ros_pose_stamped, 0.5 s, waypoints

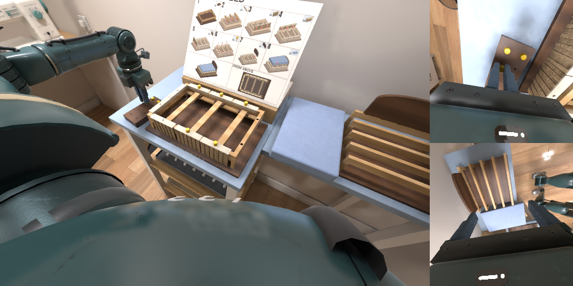R 549 -257 350, 0 -1 -100, -100 0 0, 110. L 416 558 51, 0 0 -100, 0 -100 0, 10. Base. Head 31 52. Camera 94 40 461, 53 32 -78, 52 -85 0
right_pose: {position: {x: 0.5485, y: -0.2574, z: 0.3498}, orientation: {x: 0.708, y: -0.706, z: 0.002, w: 0.001}}
right_gripper: {position: 0.1100}
left_pose: {position: {x: 0.4157, y: 0.5577, z: 0.0514}, orientation: {x: -1.000, y: -0.001, z: 0.001, w: 0.002}}
left_gripper: {position: 0.0103}
base: {forward: 0.0000, left: 0.0000, turn_left: 0.000}
head: {pan: 0.548, tilt: 0.900}

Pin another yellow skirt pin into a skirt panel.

right_pose: {position: {x: 0.5482, y: -0.2578, z: 0.3501}, orientation: {x: 0.708, y: -0.706, z: 0.002, w: 0.001}}
left_pose: {position: {x: 0.4054, y: 0.5326, z: 0.1283}, orientation: {x: -1.000, y: -0.002, z: 0.002, w: 0.002}}
left_gripper: {position: 0.0004}
base: {forward: 0.0001, left: -0.0001, turn_left: 0.000}
